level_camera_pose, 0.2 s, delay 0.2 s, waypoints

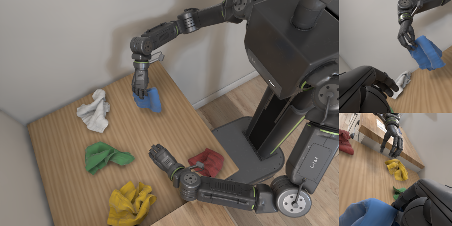R -174 816 552, -5 100 -8, -13 -9 -99, 0, tips 6 48 98, 18 42 103, 3 54 107, -11 43 103, -23 44 92. L -104 855 297, -31 84 44, 59 53 -61, 50, tips 12 -8 105, 17 -71 106, 3 -71 105, -11 -71 102, -23 -73 92. Base. Camera 1802, -8 87 48, 100 9 0
R457704388495600492487491401000t500500500i500500500m500500500r500500500l500500500 L474714324469584544559553439050t500500500i500500500m500500500r500500500l500500500 B500500500

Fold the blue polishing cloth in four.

R447704401486599491455486412000t510521486i499488493m502483493r500501500l499501500 L474714324470585544560552440050
